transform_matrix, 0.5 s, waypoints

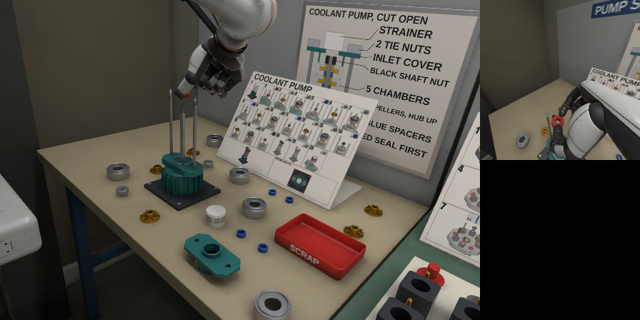R 539 -77 256, -28 52 -81, 87 49 1, 12, tips 24 42 155, 25 87 157, 9 64 89, -15 61 79, -31 59 72. Base. Camera 46 -711 457, 68 61 -41, 69 -72 7
matrix: -0.405 0.869 -0.284 0.539 0.698 0.494 0.518 -0.077 0.591 0.011 -0.807 0.256; gripper: 0.012; thumb: 0.024 0.042 0.155; index: 0.025 0.087 0.157; middle: 0.009 0.064 0.089; ring: -0.015 0.061 0.079; little: -0.031 0.059 0.072
base: 0.000 0.000 0.000

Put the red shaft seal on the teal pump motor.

matrix: -0.406 0.867 -0.290 0.534 0.700 0.499 0.510 -0.082 0.587 0.004 -0.810 0.238; gripper: 0.000; thumb: 0.024 0.046 0.153; index: 0.026 0.083 0.155; middle: 0.009 0.064 0.090; ring: -0.014 0.061 0.080; little: -0.030 0.059 0.072
